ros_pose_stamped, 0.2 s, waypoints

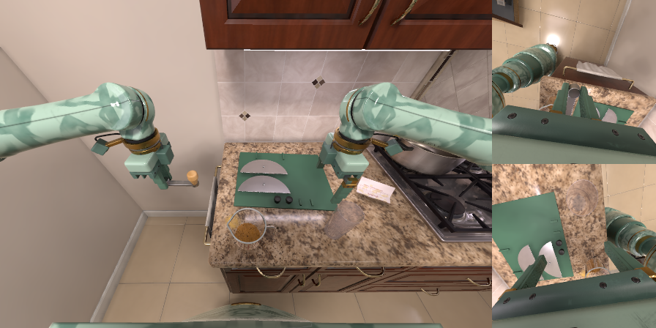R 398 -221 245, 0 0 -100, -100 0 0, 110. L 397 224 244, 0 0 -100, 100 -1 0, 21. Base. Head 0 45. Camera 112 3 593, 71 0 -71, 0 -100 0
right_pose: {position: {x: 0.3976, y: -0.2206, z: 0.2451}, orientation: {x: -0.708, y: 0.707, z: 0.000, w: 0.001}}
right_gripper: {position: 0.1100}
left_pose: {position: {x: 0.3967, y: 0.2241, z: 0.2438}, orientation: {x: -0.710, y: -0.704, z: 0.000, w: 0.002}}
left_gripper: {position: 0.0210}
base: {forward: 0.0000, left: 0.0000, turn_left: 0.000}
head: {pan: 0.002, tilt: 0.784}

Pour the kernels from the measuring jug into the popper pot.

right_pose: {position: {x: 0.3975, y: -0.2226, z: 0.2448}, orientation: {x: -0.708, y: 0.706, z: 0.001, w: 0.002}}
left_pose: {position: {x: 0.3966, y: 0.2220, z: 0.2446}, orientation: {x: -0.710, y: -0.704, z: -0.001, w: 0.002}}
left_gripper: {position: 0.0000}
base: {forward: 0.0002, left: 0.0008, turn_left: 0.000}
